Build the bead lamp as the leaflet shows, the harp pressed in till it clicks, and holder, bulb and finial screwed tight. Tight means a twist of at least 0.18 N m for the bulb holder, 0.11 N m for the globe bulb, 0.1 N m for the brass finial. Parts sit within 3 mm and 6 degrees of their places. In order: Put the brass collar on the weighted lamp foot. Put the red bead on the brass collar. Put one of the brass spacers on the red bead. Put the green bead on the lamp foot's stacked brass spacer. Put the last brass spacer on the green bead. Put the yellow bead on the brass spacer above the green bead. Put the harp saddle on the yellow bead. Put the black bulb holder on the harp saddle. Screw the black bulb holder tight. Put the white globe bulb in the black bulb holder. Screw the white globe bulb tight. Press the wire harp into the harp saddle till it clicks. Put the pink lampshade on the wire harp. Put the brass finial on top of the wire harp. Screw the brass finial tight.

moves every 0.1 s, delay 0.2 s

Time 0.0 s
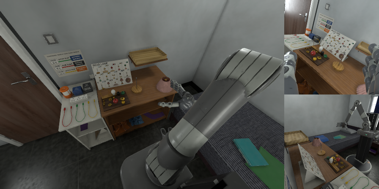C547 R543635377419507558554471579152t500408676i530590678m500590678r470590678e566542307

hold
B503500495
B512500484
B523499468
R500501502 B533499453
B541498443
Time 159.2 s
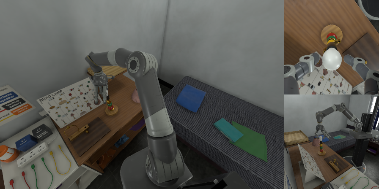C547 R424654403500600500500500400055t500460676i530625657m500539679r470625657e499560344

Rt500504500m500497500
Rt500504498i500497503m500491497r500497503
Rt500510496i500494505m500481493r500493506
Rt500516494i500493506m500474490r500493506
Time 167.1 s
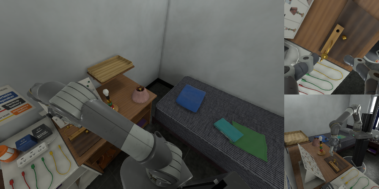C547 R366670344501600500598499478056t500459676i530622659m500538678r470625657e449565301

hold
hold
hold
R500511501t500501500i500503497m500499500
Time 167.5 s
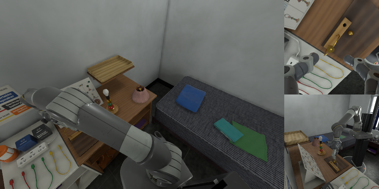C547 R362672340500600500599500484056t500459676i530622659m500538678r470625657e445569299

R499521502t500510500m500491500
R498525503t500503500i500502498m500495500r500499501
R498521502500501501500t500513497i500499500m500480495r500494505
R500517500t500504500i500503497m500496500r500501500
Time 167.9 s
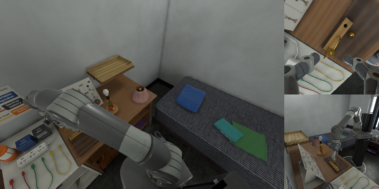C547 R362678340500600500599500484048t500463676i530622660m500534678r470625657e444571300

R500511500t500503501
R500506500t500504500i500505495m500494500r500501499
Rt500515496i500501499m500477493r500494505
Rt500503500i500505496m500497500r500500501
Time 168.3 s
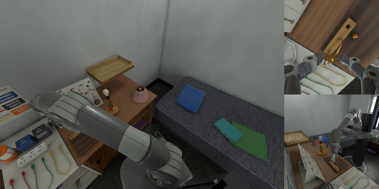C547 R361685341500600500599500483035t500468675i530620661m500527677r470624657e442574301

R500499500t500496502i500505496m500510503r500502498
Rt500493502m500514503r500504497
Ri500504496m500509502
Rt500498500m500502500
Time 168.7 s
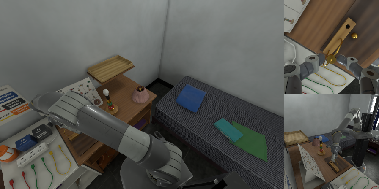C547 R361685341499600500599501483029t500472675i530622660m500524678r470623658e442574301

Rt500505500m500495500
Rt500505500
Rt500505500m500495500
Rt500505500m500495500
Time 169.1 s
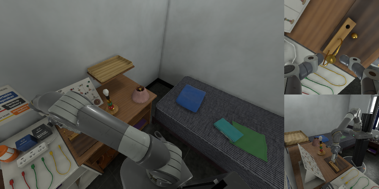C547 R361685341499600500599501483032t500471676i530624657m500527678r470625657e442574301

Rt500505500m500495500
Rt500505500m500495500
Rt500505500m500495500
Rt500502499m500495498
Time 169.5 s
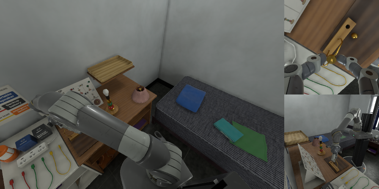C547 R361685341499600500599501483021t500477676i530625657m500521678r470625657e442574301

Rt500511496i500495504m500482493r500497503
Rt500519491i500493506m500470485r500493506
R500495500t500523489i500492506m500466482r500491508
R500486500t500522490i500492506m500467483r500492506
R500476500i500492506m500466483r500492506e507489501
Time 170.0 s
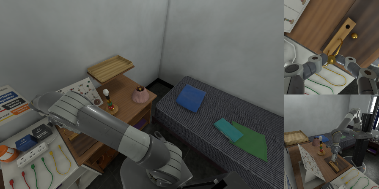C547 R361685341500600500599500483015t500479675i530620661m500518677r470620661e442574301

R501470501500499500500i500492505r500493505
R506468505500496500500i500492505
R513468513500490500500i500492505
R519470519500486500500i500492505r500501499
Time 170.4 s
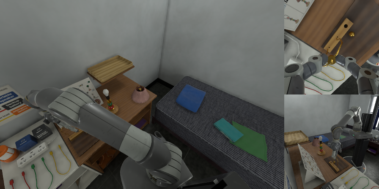C547 R361674341499600500599501485015t500480675i530610668m500518677r470607671e445570301

R524477522500483499500i500492504
R525483523500481499500i500492504
R524484523500481500500i500493503
R525483524500481500500
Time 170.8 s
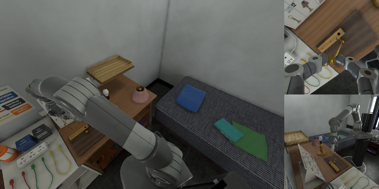C547 R370663349499600500600501508015t500480675i530600673m500518677r470603673e452562304

R526483523499481499500
R525484523500482499500
R524484523500482500500
R525483523500481500500
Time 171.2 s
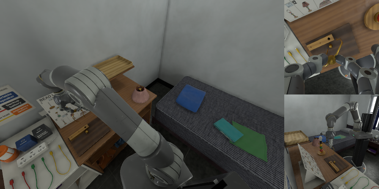C547 R381656360500600500593500536015t500480675i530595676m500518677r470603674e460556309

R526484524500481499500
R525484524500482499500
R524483524499482500500
R525483524500481500500
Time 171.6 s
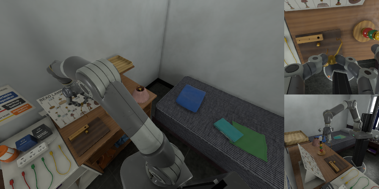C547 R392649370500600500579500562015t500480675i530595676m500518677r470603674e468552313

R525484523500481499500
R524484523500482499500
R524484523500482500500
R522486520500484500500
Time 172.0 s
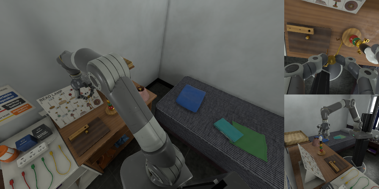C547 R403641380500600500558500582015t500480675i530595676m500518677r470603674e475549317

R517489515500488500500
R510493509500492499500
R504497504
hold
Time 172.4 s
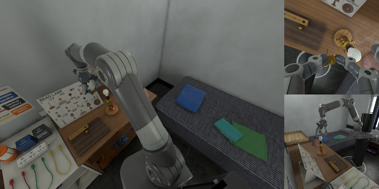C547 R411636388499600500539500592015t500480675i530595676m500518677r470603674e480547320

R500500500500500500500
hold
R503500504500500501500
R508501513
R512501521500500502500
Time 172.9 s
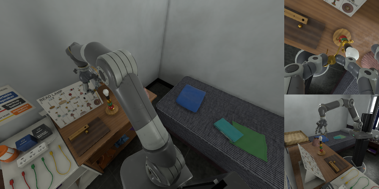C547 R412636389500600500537500593015t500480675i530595676m500518677r470603674e480548320

R515502525499500503500
R516502523
R517502519500500501500
R515502514
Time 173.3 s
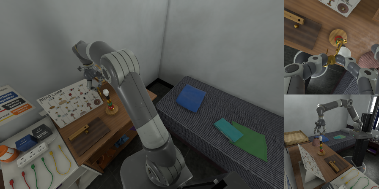C547 R416636397497600499537502593015t500480675i530595676m500518677r470603674e482549324

R513503509
R509505506
R504507502
R501507500
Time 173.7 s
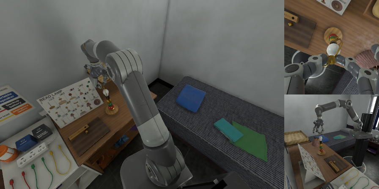C547 R423637403496600499537502593015t500480675i530595676m500518677r470603674e485550327

R500507500
R500507500
R500507500
R500507500
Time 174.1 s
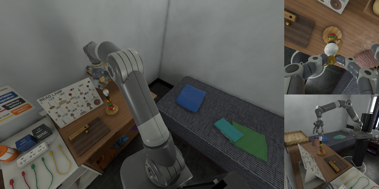C547 R424640404496600499537502593015t500480675i530595676m500518677r470603674e485550328

R500506500
R500506500
R500505500
R500505499
